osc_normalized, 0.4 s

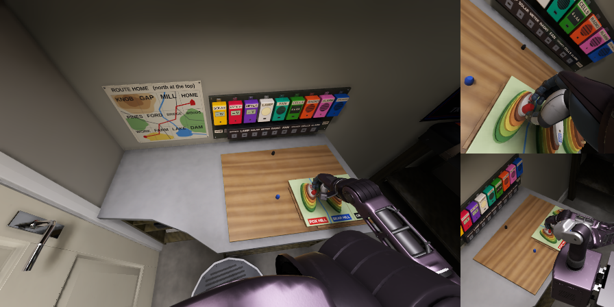R 291 -432 124, 0 0 -100, 94 -35 0, 21, tips 12 22 104, 17 56 105, 3 57 106, -10 57 102, -23 58 92. Base. Head -17 50. Camera 123 -26 680, 62 -19 -77, -29 -96 0

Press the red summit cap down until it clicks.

[0.012, -0.004, -0.002, 0.000, 0.000, 0.000, 0.70, -0.001, 0.032, 0.000, 0.000, -0.025, 0.000, 0.000, -0.036, 0.000, 0.000, -0.036, 0.000, 0.000, -0.032, 0.000, 0.000, 0.000, 0.000, 0.000, 0.000]
